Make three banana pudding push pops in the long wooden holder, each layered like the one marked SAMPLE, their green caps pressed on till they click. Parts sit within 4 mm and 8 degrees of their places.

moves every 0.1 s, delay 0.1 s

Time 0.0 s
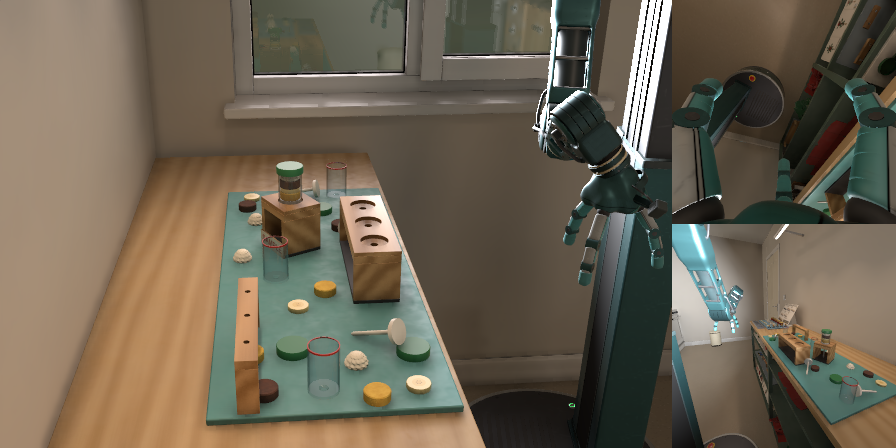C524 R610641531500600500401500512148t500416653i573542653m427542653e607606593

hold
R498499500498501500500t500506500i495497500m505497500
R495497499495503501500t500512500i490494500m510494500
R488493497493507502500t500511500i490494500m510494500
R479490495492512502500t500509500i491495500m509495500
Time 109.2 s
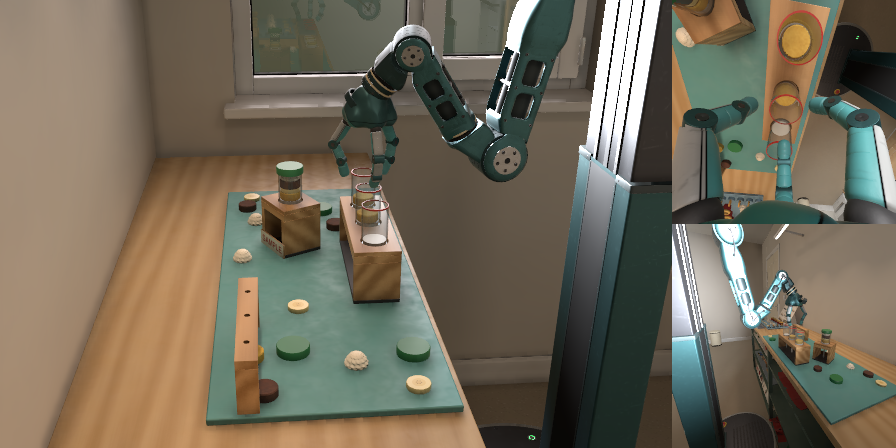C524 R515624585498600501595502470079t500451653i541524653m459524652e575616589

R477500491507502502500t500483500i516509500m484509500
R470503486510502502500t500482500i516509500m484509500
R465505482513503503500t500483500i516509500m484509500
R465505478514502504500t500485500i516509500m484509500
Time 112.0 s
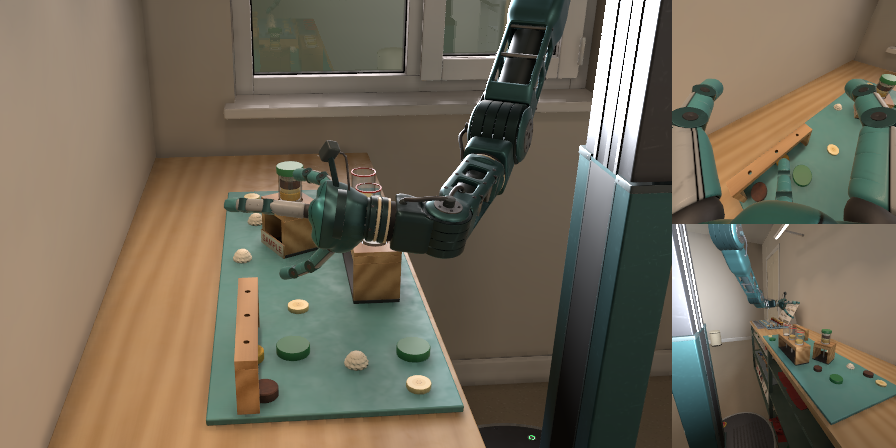C524 R480611500421524556560549563148t500417652i572542652m428542653e564590536

hold
hold
hold
R500501500
R500506500e500508501
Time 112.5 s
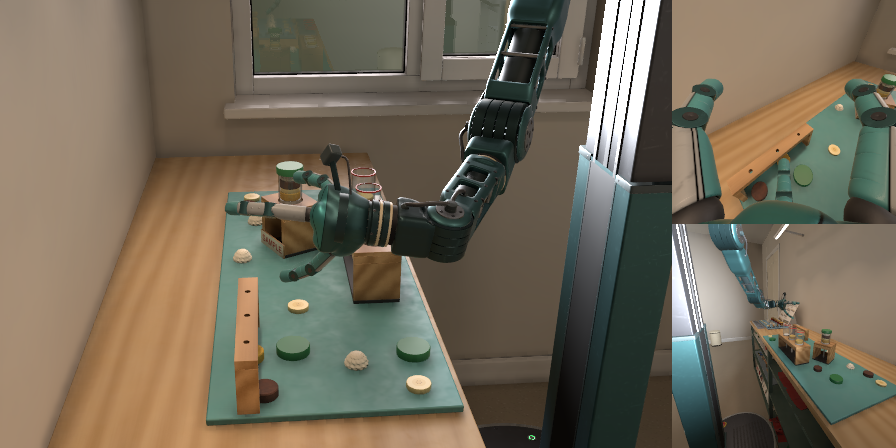C524 R480612500421524556560549564148t500417652i572542652m428542653e564590536

R500513500e501516501
R500521500e501523501
R500525500e500522500
R500530500e499521498
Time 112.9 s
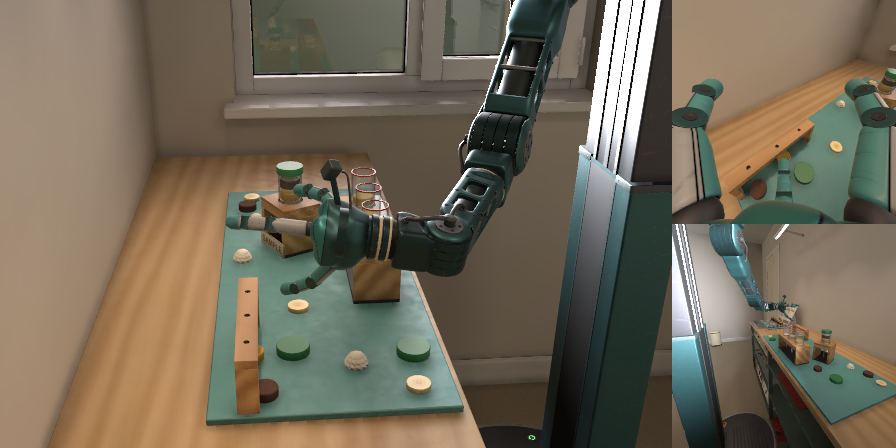C524 R480620500421524556560549564148t500417652i572542652m428542653e564597536

R500528500e499521498
R500524500e500523500
R500522500e500524501
R500523500e500523501
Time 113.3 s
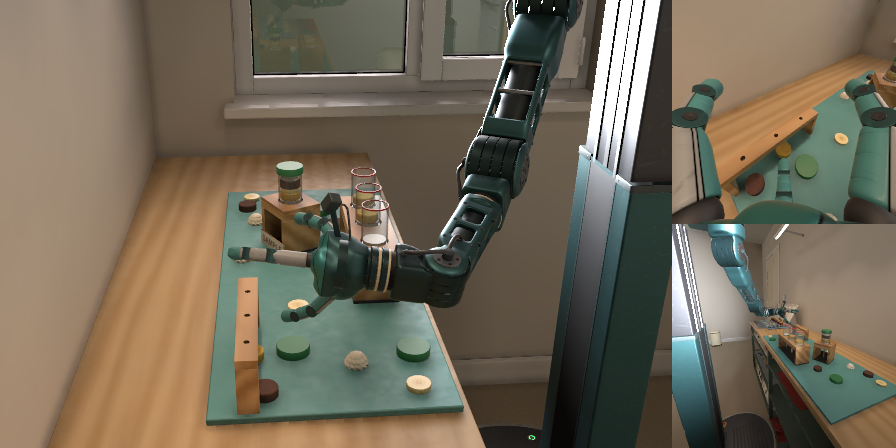C524 R480631500421524556560549564148t500417652i572542652m428542653e564607536

R500523500e500523500
R500523500e500523500
R500523500e500523501
R500522500e500524501
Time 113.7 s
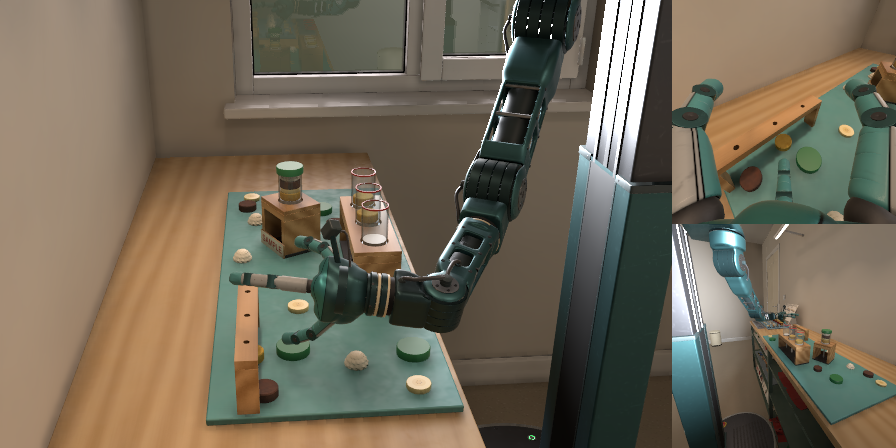C524 R480641500421524556560549564148t500417652i572542652m428542653e564616535

R500517500e501526503
R500510500e501520503
R500504500e501509502
Re500500501
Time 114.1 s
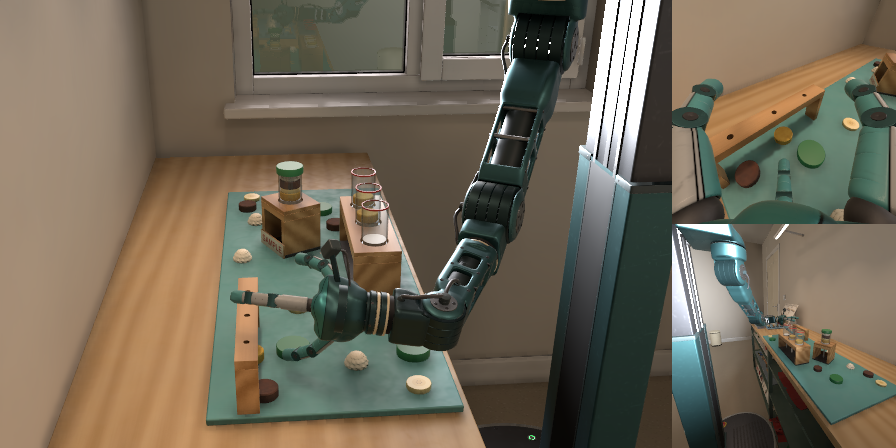C524 R480645500421524556560549564148t500417652i572542652m428542653e564624536

hold
hold
hold
R491500506
R482500512
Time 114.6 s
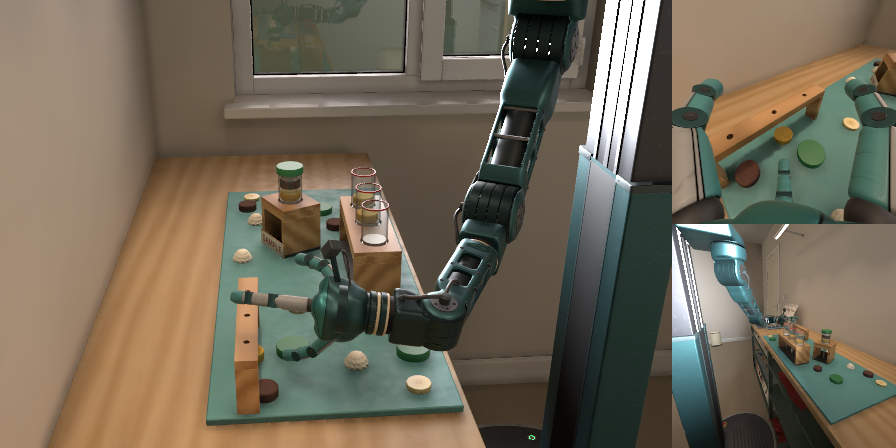C524 R480645500421524556560549564148t500417652i572542652m428542653e564624537

R480501515
R483501512
R490501507
hold
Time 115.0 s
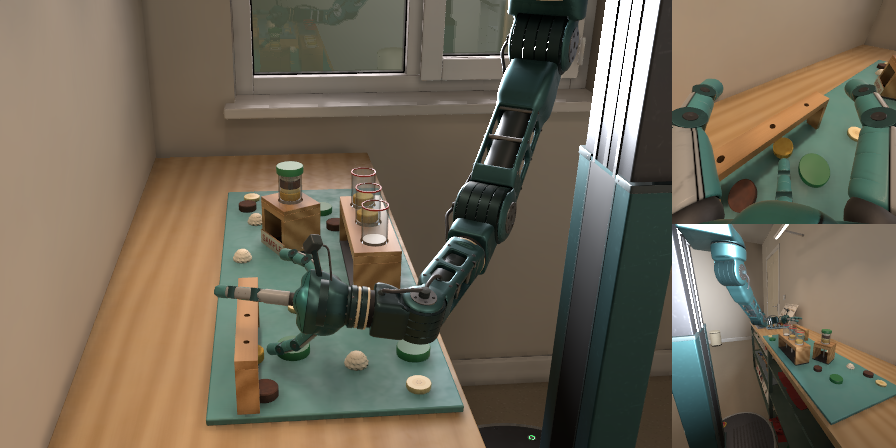C524 R472646506421524557560549563148t500417652i572542652m428542653e561625540

hold
hold
R492501505
R483501511
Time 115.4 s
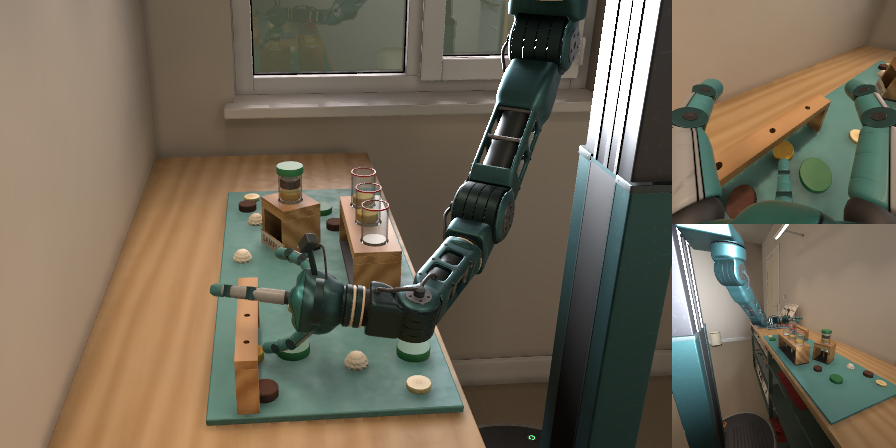C524 R472646506421524556560549564148t500417652i572542652m428542653e560625540

R477501515
R477501515
R479501513499500499500
R482501511
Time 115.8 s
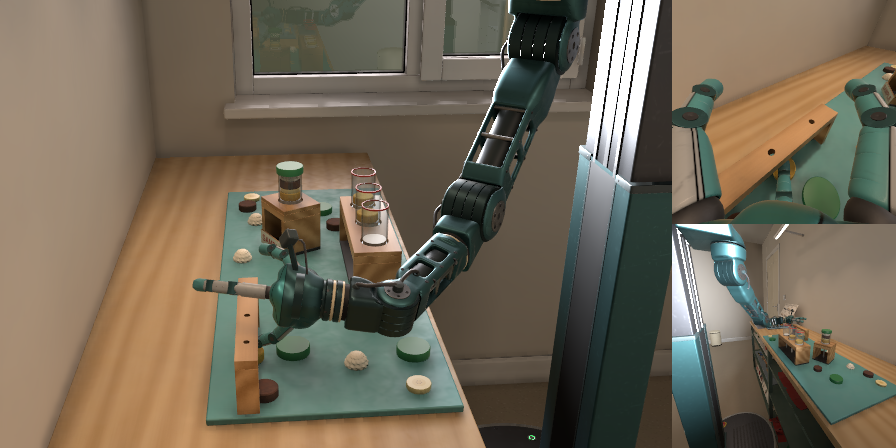C524 R463646512421524557560549563148t500417652i572542652m428542653e556625543

R488503508500500500500
R493505505
R497508502
R499510501499500499500
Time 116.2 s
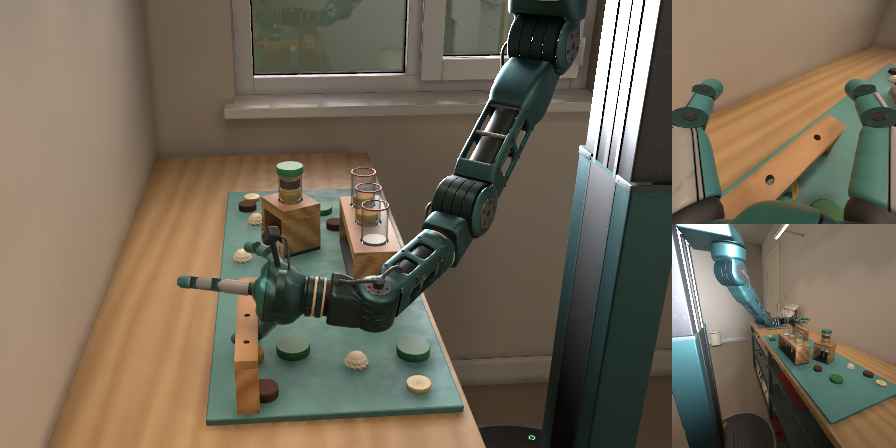C524 R458648515421524556560549563148t500417652i572542652m428542653e553624543

R502508499494500492500
R504505497489500484500
R508503495487500482500
R511503493489500484500
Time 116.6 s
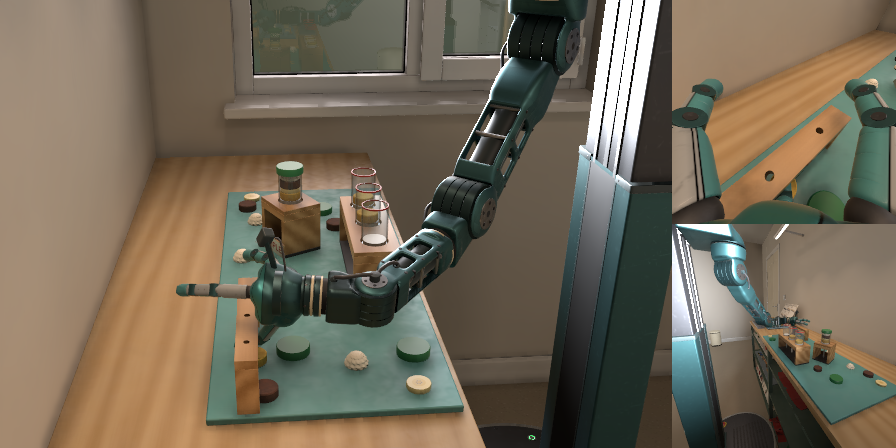C524 R459651514426541553567546558148t500417652i572542652m429541653e555626545

R514502490494500491500m498501499
R515502488
R516501488
R516499489500500500500m499501499
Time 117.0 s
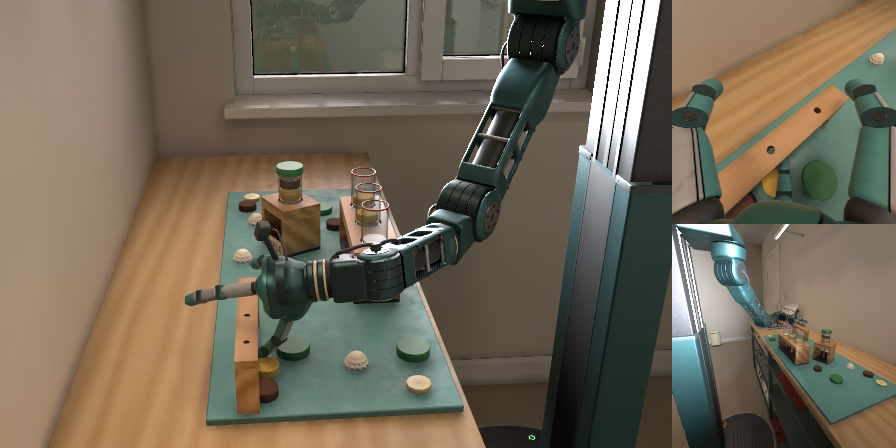C524 R465652510431553549572542555148t500417652i572542652m428541653e557627544

R517499489
R516500489
R513500491
R509499494
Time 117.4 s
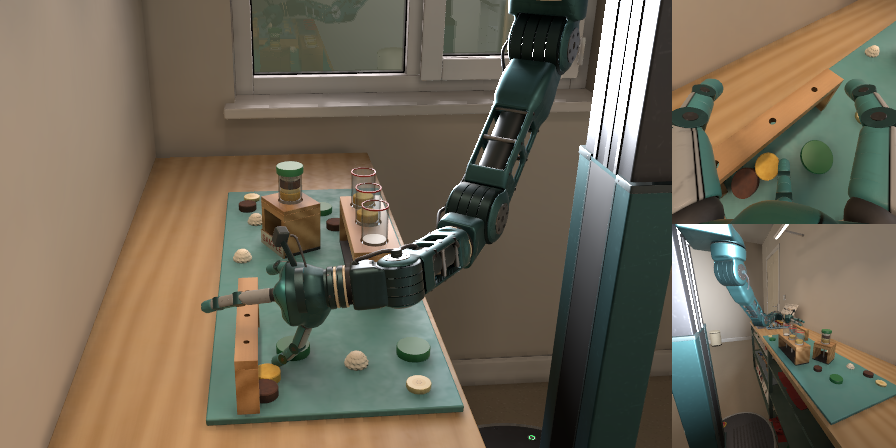C524 R472652505431553549572542555148t500417652i572542652m428542652e560627541

R505496497
R503491498
R503488498
R505488496
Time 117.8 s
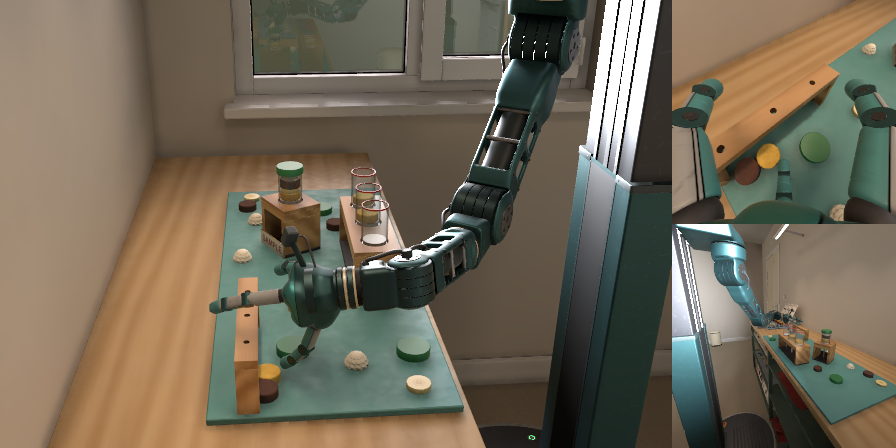C524 R474650503431553549572542555148t500417652i572542652m427542652e561626541

R504492497
R502497499
hold
hold
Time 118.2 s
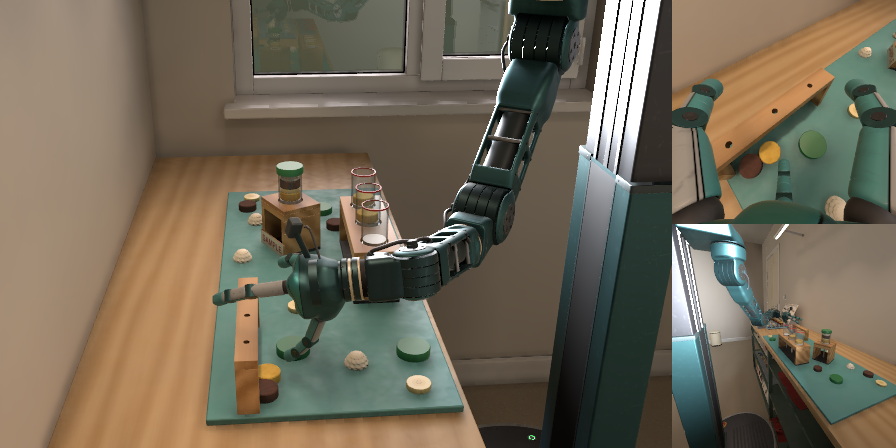C524 R475647502431553549572542555148t500417652i572542652m427542652e561626540

R498495497500494502500
R497490494501488505500
R498491491502480509500
R501494488503475513500
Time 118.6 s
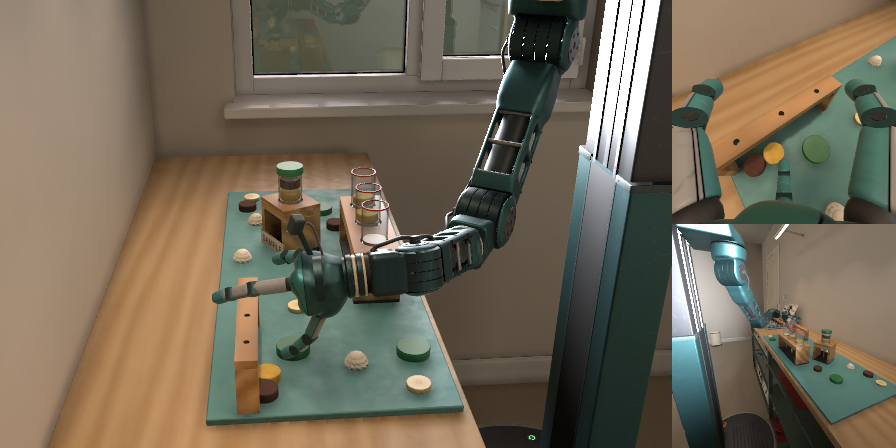C524 R474644500421548538559546566148t500417652i572542652m427542652e564632545

R507498489504475513500
R510502491504478511500
R510507493503483508500
R507510496503489504500
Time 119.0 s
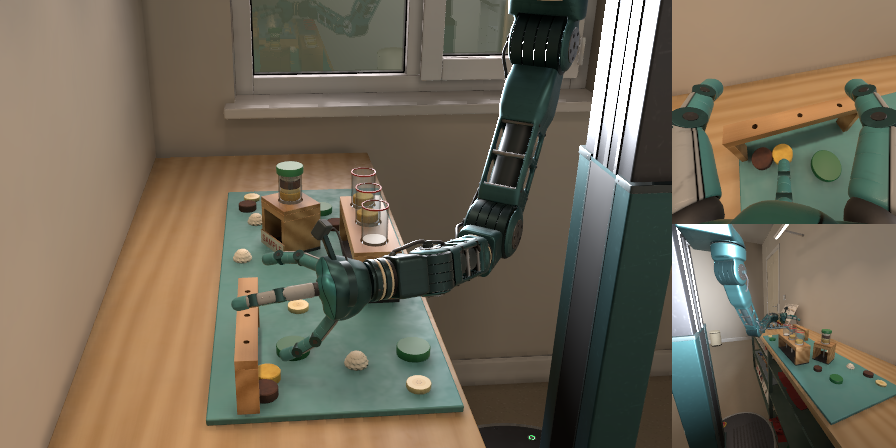C524 R477644495406533513529549583148t500417652i572542652m427542652e571641558

R504507498502495502500
hold
R500501499500499500500
R500500500
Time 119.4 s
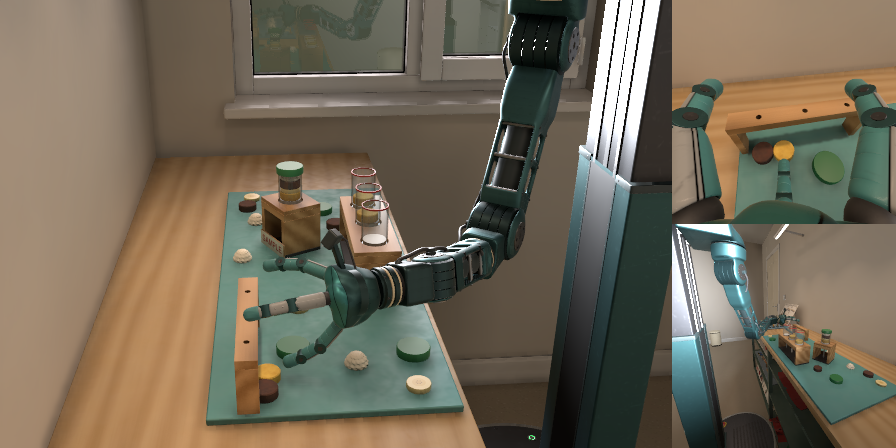C524 R478646494405531509524548585148t500417652i572542652m427542652e572642560

hold
hold
R491501501
R481501501500501500500
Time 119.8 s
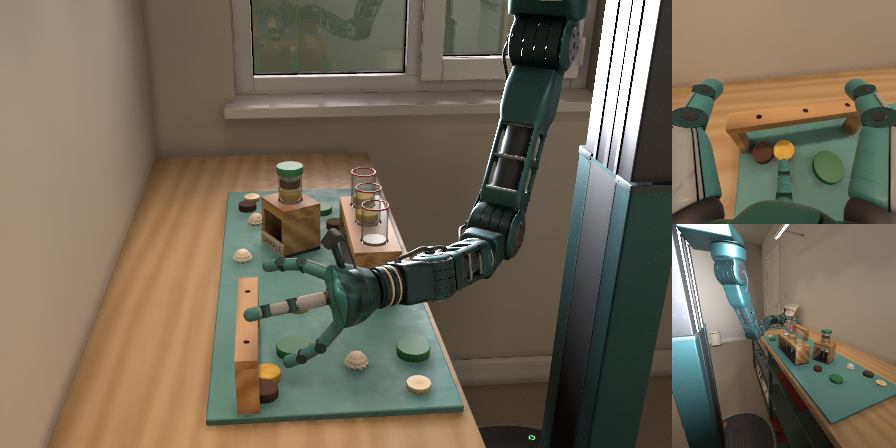C524 R477646494405531509523548585148t500417652i572542652m427542652e571642560

R475501502
R474501502
R476501502
R480501502
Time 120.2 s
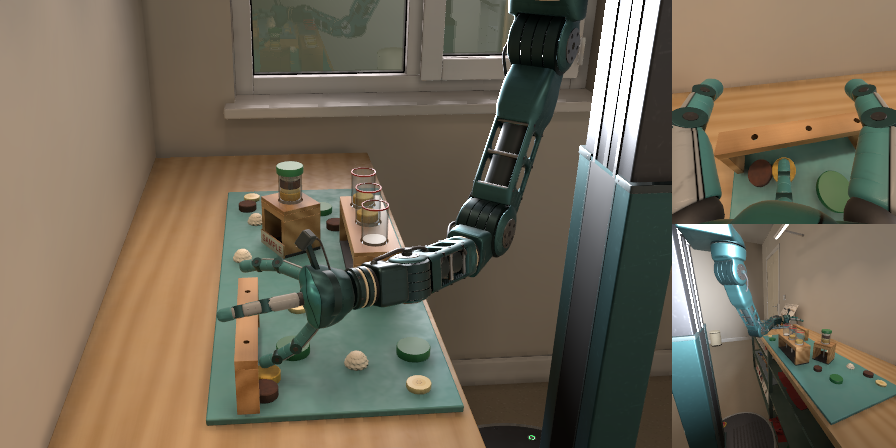C524 R466647495405531510524547585148t500417652i572542652m427542652e565639557

R486502501
R492504501
R496507500
R500510500
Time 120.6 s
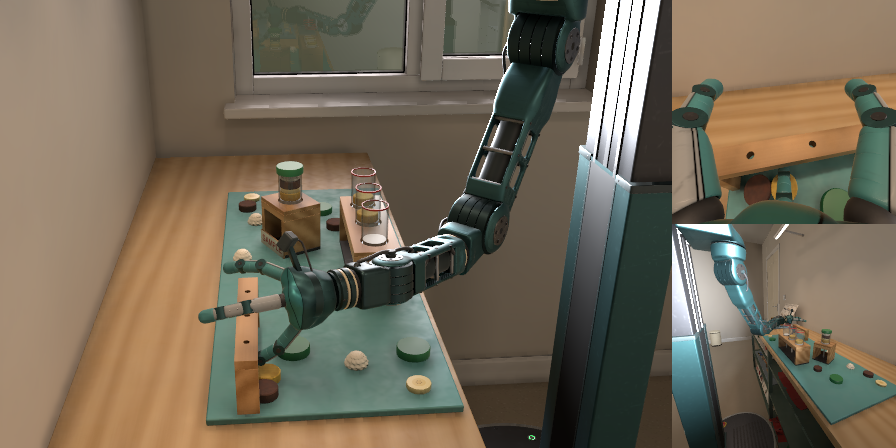C524 R462648496405531510524548585148t500417652i572542652m427542652e563638556

R506508500499500495500
R512504499499500491500
R517501498499500492500
R520501498
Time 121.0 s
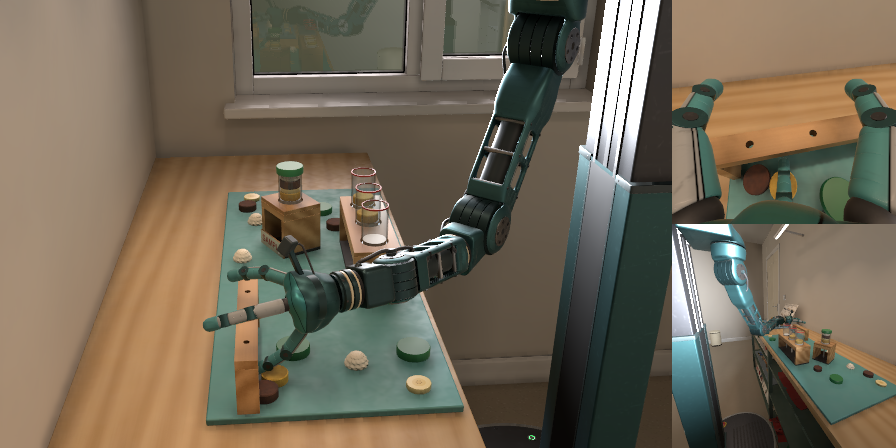C524 R466651495408539509528547584148t500417652i572542652m429541653e565639557

R520501498
R517500498
R510496500
R505492500
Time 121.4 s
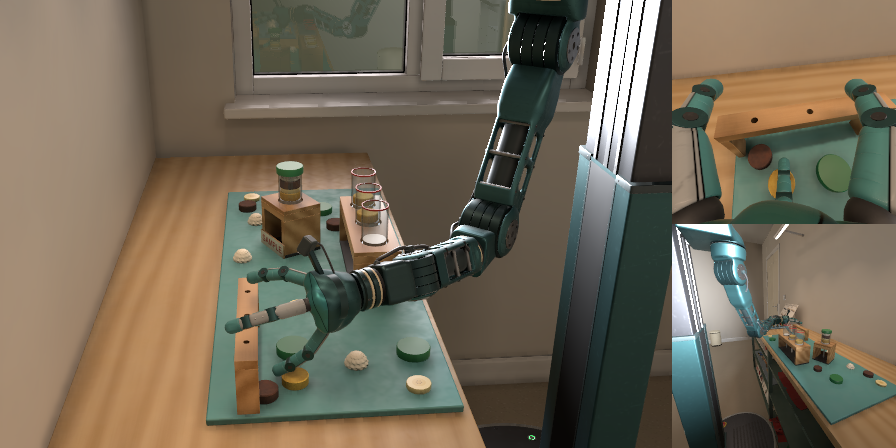C524 R473650494409540509529546584148t500417652i572542652m428541653e568641558

R504488499
R506489498500501501500
R505492499
hold
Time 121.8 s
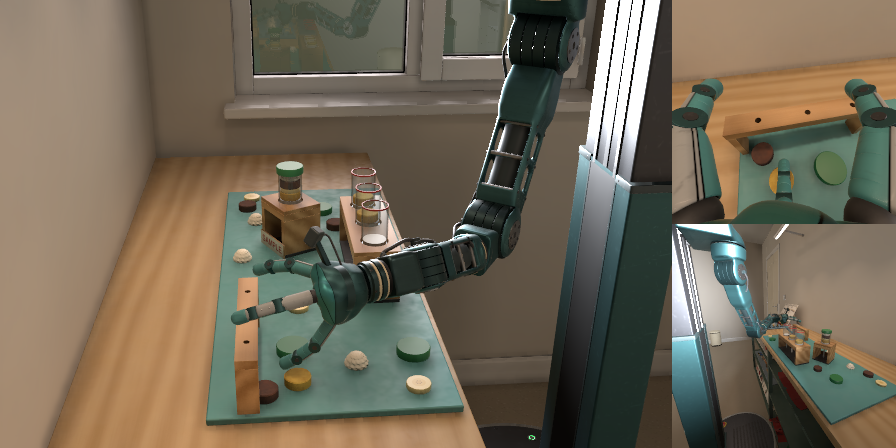C524 R475646494409539510529547584148t500417652i572542652m428542652e569641558

hold
hold
hold
R503495510494503499500
R505490519489507498500
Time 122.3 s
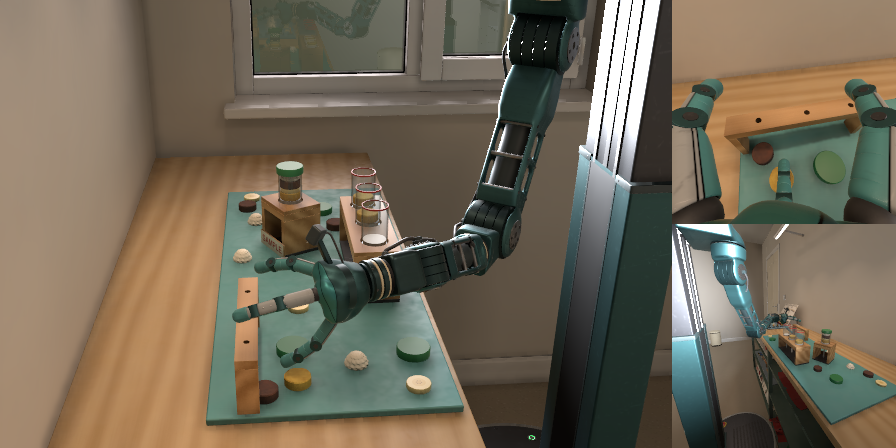C524 R476645495409540510530549582148t500417652i572542652m428542652e570641558

R504492516491506498500
hold
hold
R500501499
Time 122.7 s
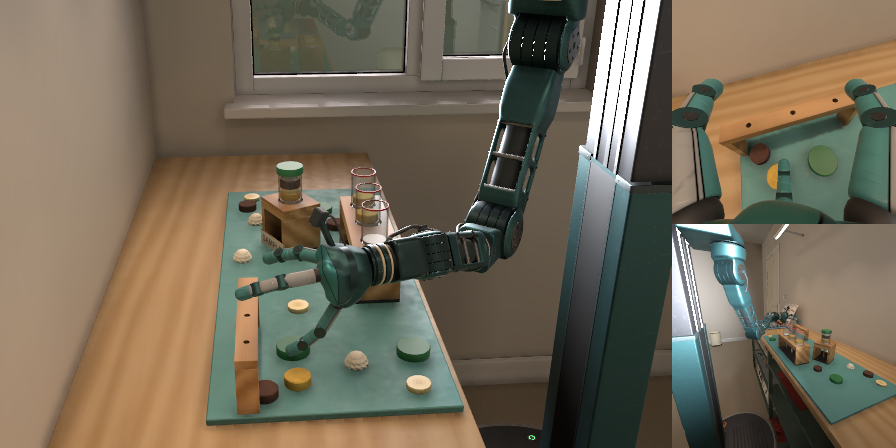C524 R477643499410542511535555576148t500417652i572542652m428542652e571642560

hold
hold
hold
hold
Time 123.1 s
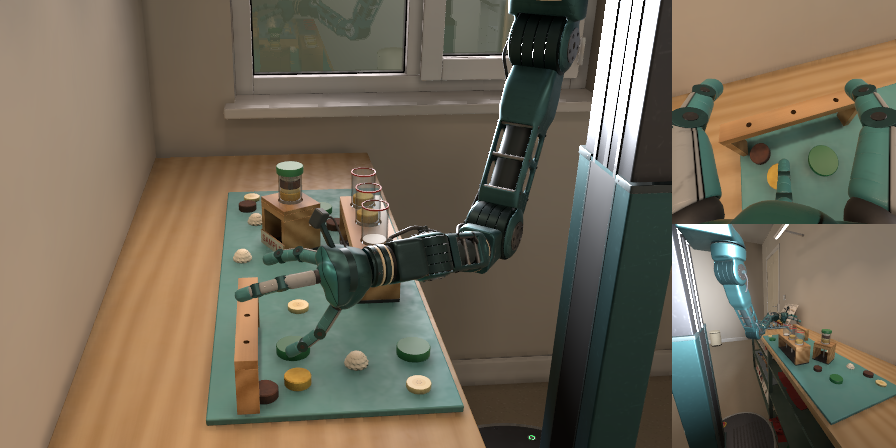C524 R477644499410542511535555576148t500417652i572542652m428542652e571642560

Rt500499500
Ri501500500
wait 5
R500493500498500501500t500506500i494497500m505497500
R500487499495500501500t500512500i490494500m510494500
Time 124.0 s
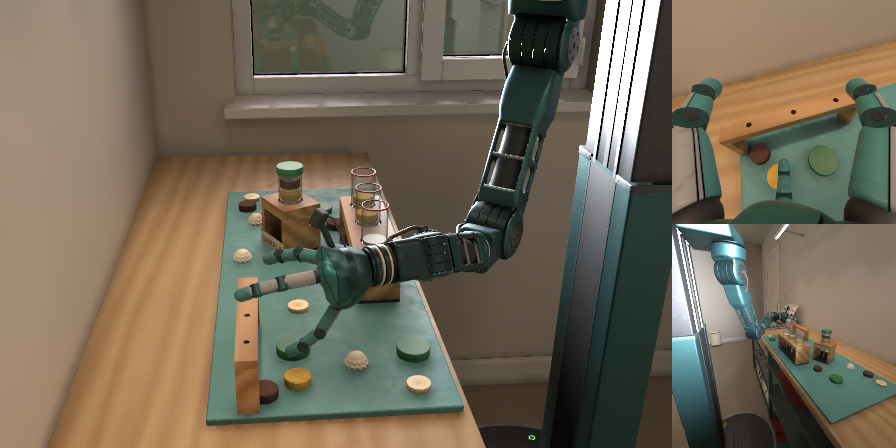C524 R477643499410542511535555576148t500417653i571541652m429541652e571642560

R500491495487501496500t500512500i489494500m511494500
R500501491479501491500t500509500i490494500m510494500
R500507487473501487500t500506500i490494500m510494500
R501509484471502484500t500505500i489494500m511494500
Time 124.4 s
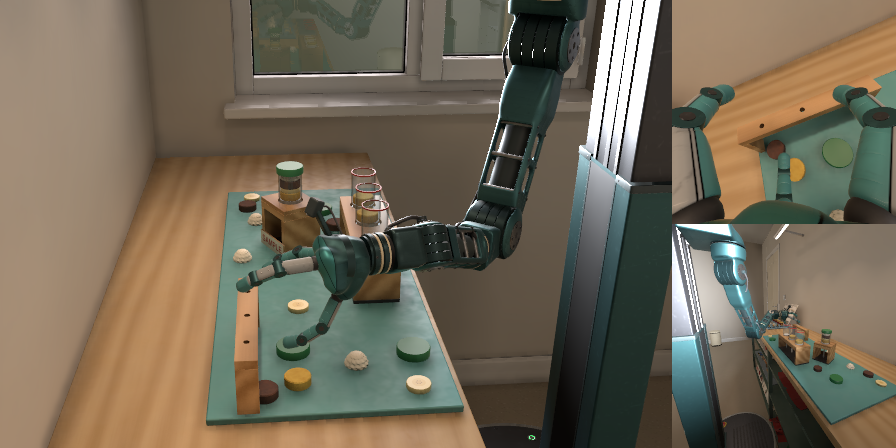C524 R477642496415552499542569558118t500431653i558533652m443533652e569642559

R503508481470502483500t500505500i490494500m510494500
R504507480469502483500t500507500i489494500m510494500
R504503479469503483500t500508500i489494500m511494500
R503500479469503483500t500509500i489494499m510494499
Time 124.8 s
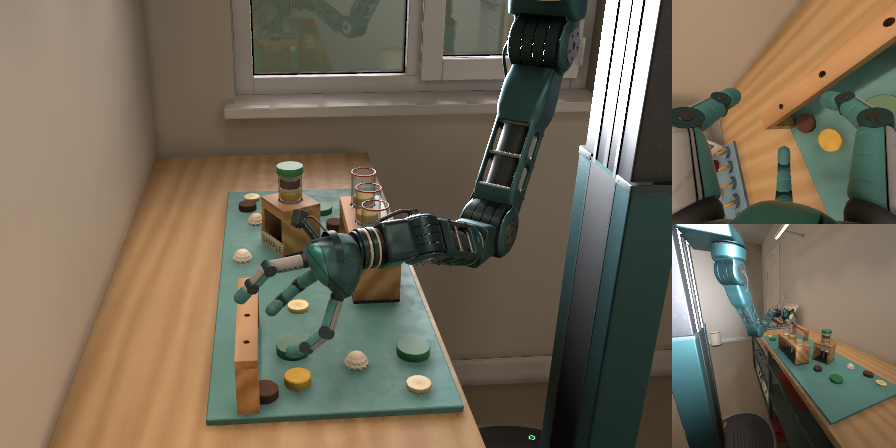C524 R479645487429566475562575523093t500439653i545526652m455526652e567640557

R503497479469503483500t500509500i490494494m510494494
R503495479469504483500t500509500i490494489m510494489
R503492479469504483500t500508500i491495487m510494487
R502489480469505483500t500511495i496498493m504498493
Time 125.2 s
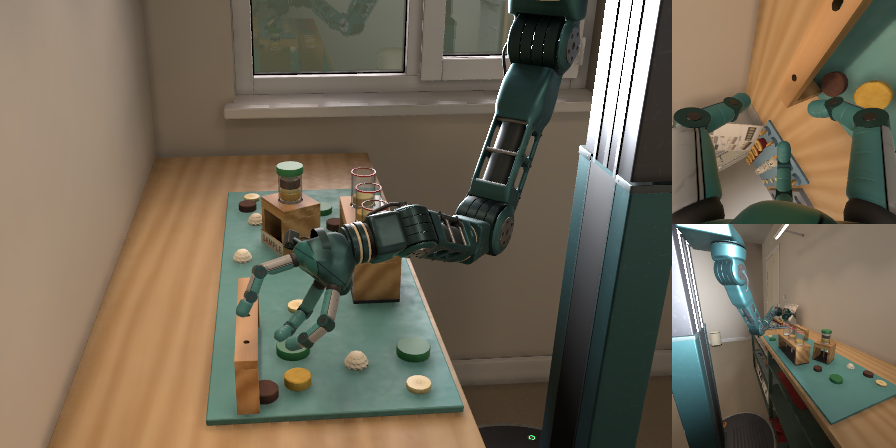C524 R480643477443564449578561488064t500450653i531518642m469518642e564638555

R500486482470505483500t500512491i497499495m502499495
R499484483470506483500t500511489
R497482484470506483500t500506493
R496480486469507483500t500504494
